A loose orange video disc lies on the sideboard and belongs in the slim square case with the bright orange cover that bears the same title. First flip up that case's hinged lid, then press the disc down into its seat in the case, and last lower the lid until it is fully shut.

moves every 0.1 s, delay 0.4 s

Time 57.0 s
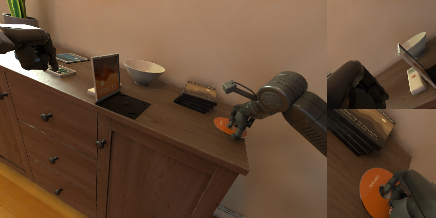C527 R571566357500600503526498597035t515513610i515581612m506544574r490540566l478539560e619546280 L433539353513582555481557420000t521456581i518453624m506457574r490460566l478461560e399533235

R501509500t502511497i502489496
R501510501t503512497i502489496
Rt501506500i500498499
Rt501502500i500499499m500500499r500500498l501501498
Rm500500497r500500497l501500497
R502507501
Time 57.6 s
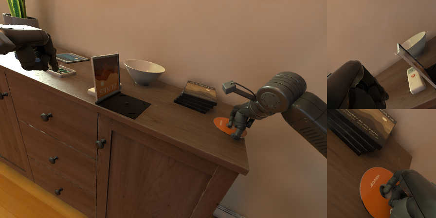C527 R571567357500600502526498597030t515516607i516577609m506544574r490540566l478539560e619547280 L433539353513582555481557420000t521456581i518453624m506457574r490460566l478461560e399533235

Rm500500497r500500497l500500497
Rm500500497
hold
Rr500501499l500501499
hold
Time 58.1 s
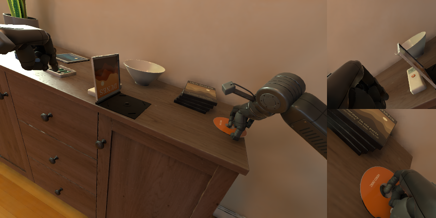C527 R571567357500600502525498597029t515517607i516578608m506544571r490540563l479539556e619547280 L433539353513582555481557420000t521456581i518453624m506457574r490460566l478461560e399533235

hold
R501503501
R501499501
R501495500
R500488498
R493473494t500502500i501496499m500500499r500500499
R484461490
R470464489t500503499
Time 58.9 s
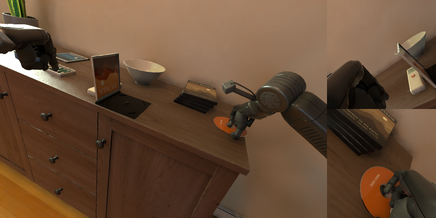C528 R572566357500600501526498597029t516517607i516578608m506544569r490541561l478540555e618546280 L433539353513582555480557420000t521456581i518453624m506457574r490460566l478461560e399532234

R460476490i500497499e477484518
R452489492
R450495493
R449499494
R449499496
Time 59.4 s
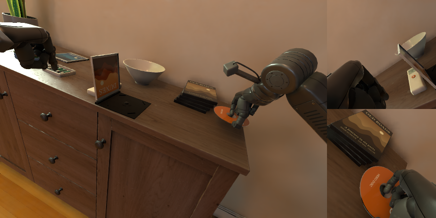C528 R562553353500600502526498597029t516517607i516578608m506544568r490541560l478540555e612541285 L433539352513582555480557420000t521456581i518453624m506457574r490460566l478461560e399532234

R450501500500499500500e464493519
R449502504500497500500e463492517
R449502507500496500500
R448502508500496501500
R448502509500496501500
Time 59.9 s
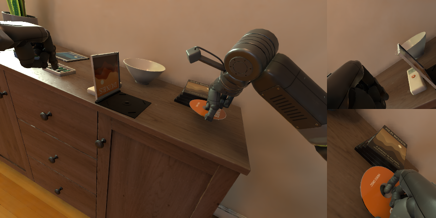C528 R539552351501600502525498597029t516517607i516579608m506544568r490541560l478540555e597536294 L433538352513582555480557420000t521456581i518453624m506457574r490460566l478461560e399532234

R449502508501496500500
R450502508501497500500
R451503507501497500500e455494506
R452503508500497500500e455495503
R451503507501496500500
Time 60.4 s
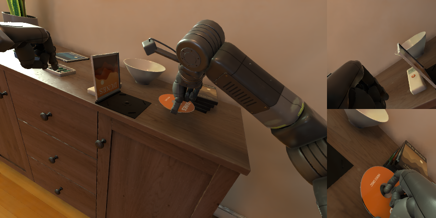C528 R514554356500600502519498598029t516517607i516579608m506544568r490541560l478540555e578533300 L433539352513582555480557420000t521456581i518453624m506457574r490460566l478461560e399532233

R451509506
R454515504
R463517502500499501500
R473514500
R486508499
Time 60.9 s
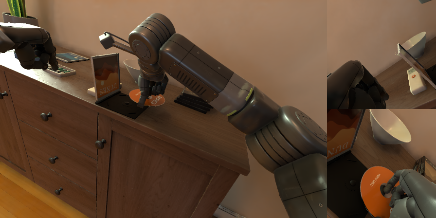C527 R491557360501600502514498599029t516517607i516579608m506544568r490541560l478540555e556532302 L433539352513582555480557420000t521456581i518453624m506457574r490460566l478461560e399532234

R494502499
hold
hold
hold
hold
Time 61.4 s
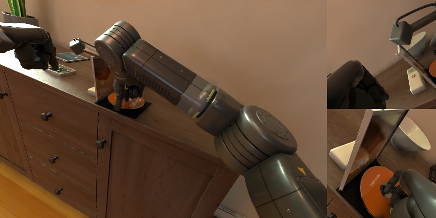C528 R479562361500600502513498599029t516517607i516579608m506544568r490541560l478540555e546535302 L433539352513582555480557420000t521456581i518453624m506457574r490460566l478461560e400532233

hold
R502499499
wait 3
R501502498500500498500
R502505497500500497500
R502505497
R501503499
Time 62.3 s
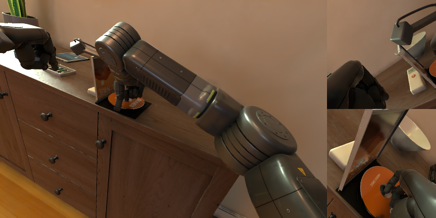C528 R479562361500600502513498599029t516517607i516579608m506544568r490541560l478540555e546535302 L433539352513582555480557420000t521456581i518453624m506457574r490460566l478461560e400532233

R501501499
hold
hold
hold
R501497499t499501500i500498500
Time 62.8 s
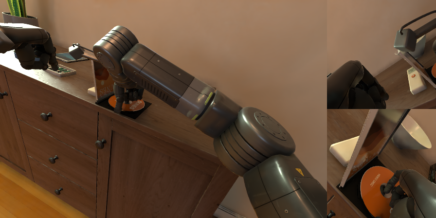C528 R480565360503600502513498599029t516517607i516579608m506544568r490541560l478540555e546536302 L433539352513582555480557420000t521456581i518453624m506457574r490460566l478461560e400532234

R501494499t499500500i500499500
R500491499t500499500i500501501
R500490502t500498500i499502503
R502491515499500501500t500497502i499503505
R505494528499500503500t500496503i500501502m500500503r500500502l500500502
R505498524m500500505r500499503l501499503
R502501511m500500505
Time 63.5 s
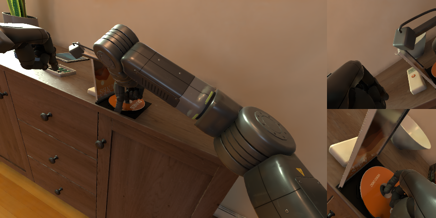C528 R480563360503600502513498599030t515517607i516579609m506544568r490541560l478540555e545534302 L433539352513582555480557420000t521456581i518453624m506457574r490460566l478461560e400532234

R500503501t500500501r500500502l500499503
R501504499m500500502r500500502l500500502
R502507499
R501508499r500500502
R500508499e499502500
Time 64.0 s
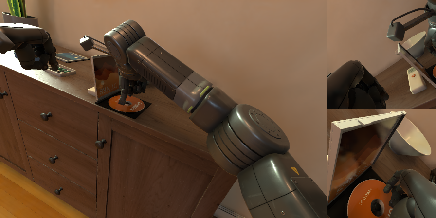C528 R481562369500600500513500599035t516512610i516580611m506544573r490540563l479539558e542534301 L433539352513582555481557420000t521456581i518453624m506457574r490460566l478461560e400532233

R500507498e498502501
hold
R501506499i499500500
R501502500t500499501
R501498500
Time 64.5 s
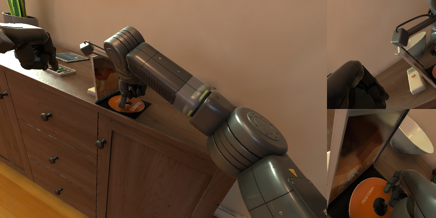C527 R480565369500600501513499599034t515513610i516581611m506544574r490540566l479539559e543535302 L433539352513582555481557420000t521456581i518453624m506457574r490460566l478461560e399532234

R501491499
R501486499
R501486498
R501492498500500500500
hold
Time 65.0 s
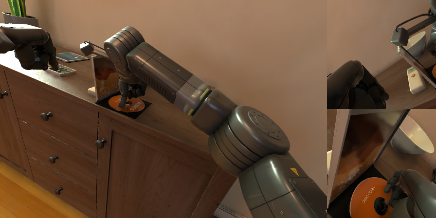C528 R481564369500600500513500599034t515513610i515580611m506544574r490540566l479539559e542535301 L433539352513582555481557420000t521456581i518453624m506457574r490460566l478461560e400532234

hold
hold
R501503498
R501509498
R501513499
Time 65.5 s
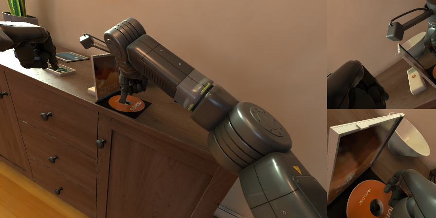C528 R481560369500600500513500599035t515513610i515581611m506544574r490540566l479539559e542533300 L433538352513582555480557420000t521456581i518453624m506457574r490460566l478461560e400532233

R501512500
R500510499
R501512499
hold
R501512500i500499501
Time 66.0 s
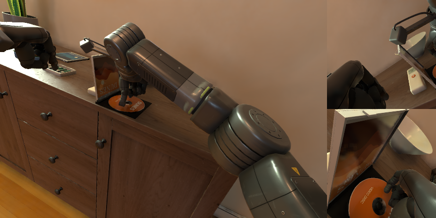C528 R481564368500600500513500599035t515513610i515581611m506544574r490540566l479539559e543535301 L433539352513582555480557420000t521456581i518453624m506457574r490460566l478461560e400532233

hold
Rt501499502
Ri500498501 L501498500
hold
Rt501499503i500498502
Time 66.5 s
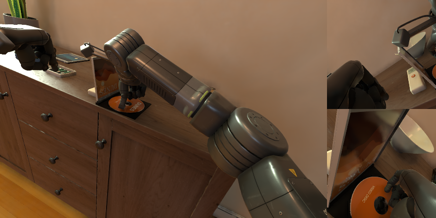C527 R480565369499600501513499599034t515514609i515582610m506544574r490540566l479539559e543536302 L433539353513582555481557420000t521456581i518453624m506457574r490460566l478461560e399533235

R501503500t501493509i500503509
R501489500t501490514i501507516
R509476496t500484514i501513515 L509496506
R525470490t499481508i503513509e523485500 L522491516502500499500
R541465487501500500500t501485501i502512499e540484502 L535487525503500499500
R549463486503499500500t501491499i500511497e547485501 L539485528
R549468489507498500500t500494499i498510497 L537489530502500500500
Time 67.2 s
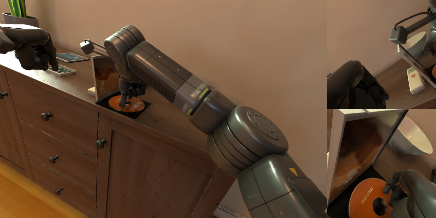C528 R481561369500600500513500599041t515508620i515584623m506544574r490540566l479539559e542534301 L433539353513582555481557420000t521456581i518453624m506457574r490460566l478461560e400532235

R549471494512496499500 L532493533
R549474498515495499500 L529495525
R550473499516495499500 L528494509499499501500
R551472499517495499500 L528494494498499501500
R550472498517495499500e552505485 L530495487498500501500e507487499
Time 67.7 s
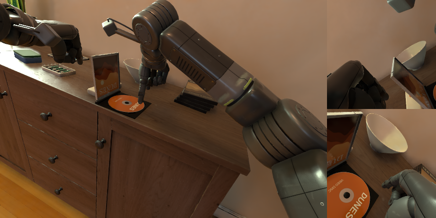C528 R500546364500600507512493599069t515489623i516602625m506544574r490540566l479539559e565528301 L448534365514581557481559422000t521456581i518453624m506457574r490460566l478461560e418531248

R544476499515495499500e545505485 L533501486497500501500
R535482499512496499500 L537506486496500501500
R523488500508497499500 L540512485
R511494499 L539519485
L536525486
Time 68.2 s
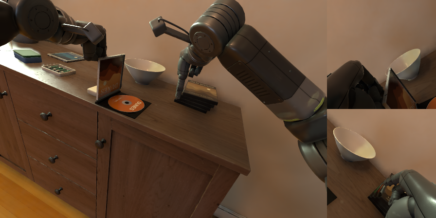C528 R524534365500594534503466594072t515488623i515605624m506544574r490540566l479539559e591530295 L462532368513582555480557420000t521456581i518453624m506457574r490460566l478461560e426525250

L533530487
L528534488
L522536491
L516534493e502512505
L511531495
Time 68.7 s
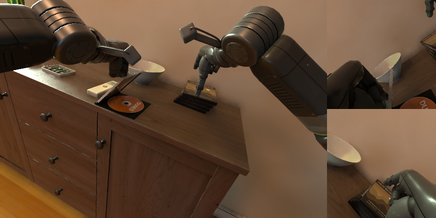C527 R531530366499591542499458591072t515488623i515605624m506544574r490540566l479539559e596532293 L480541362512584553480554418000t521456581i518453624m506457574r490460566l478461560e428523250

L506525496
L503519497
L501515498
L500511498
L500508498
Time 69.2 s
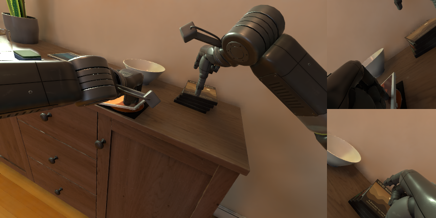C528 R531530365500591542500458591072t515488623i515605624m506544574r490540566l479539559e596532293 L489556359513584553480554418000t521456581i518453624m506457574r490460566l478461560e428528252

L500507499
hold
hold
hold
Li500502499
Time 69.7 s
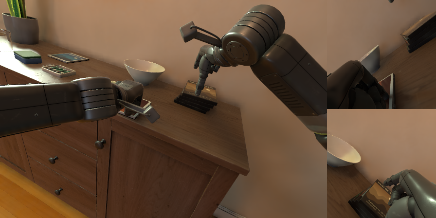C527 R531530366499591542500458591072t515488623i515605624m506544574r490540566l479539559e596532293 L490561358513584553480555419000t521456581i517451625m506457574r490460566l478461560e427532253

hold
R499498500
hold
Li500501500
hold
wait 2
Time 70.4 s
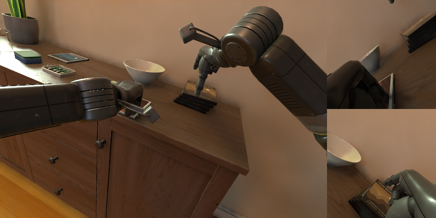C527 R531530366500591542500458591072t515488623i515605624m506544574r490540566l479539559e596532294 L490561359513584553480555419000t521456581i517452624m506457574r490460566l478461560e427532253

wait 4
Li500502499
hold
hold
Li500501500
hold
hold
Li500502499
hold
R499499499
hold
hold
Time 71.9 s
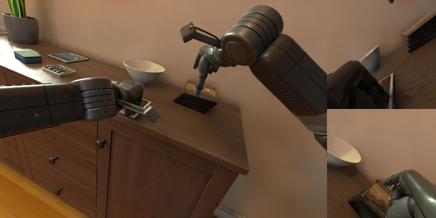C527 R531530366499591542500458591072t515488623i515605624m506544574r490540566l479539559e596532293 L490561359513584553480555419000t521456581i517452624m506457574r490460566l478461560e427532253

hold
Li500501499
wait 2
Li500500499
hold
Li499499500
hold
L499504499i499498500
L500495501i499498500
L499482502i499498500
L494466501i499497500e506481496
L485456496i499498501e498476490
L471462490i500499500
L460474487
L453484487
